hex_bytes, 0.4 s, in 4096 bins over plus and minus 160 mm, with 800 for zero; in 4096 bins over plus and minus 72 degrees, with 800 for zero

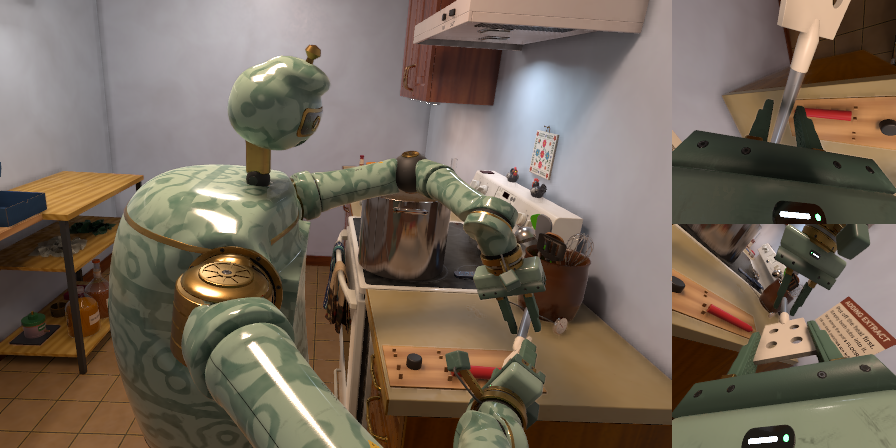R 304 408 611, 47 1 88, 40 -89 -21, 63. L 368 404 728, 42 90 -7, -81 41 42, 30. Base. Camera 597, 2 30 95, 100 -6 0

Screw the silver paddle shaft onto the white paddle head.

7F98018017FE7FD5F3840800800800800800800BA6800800800
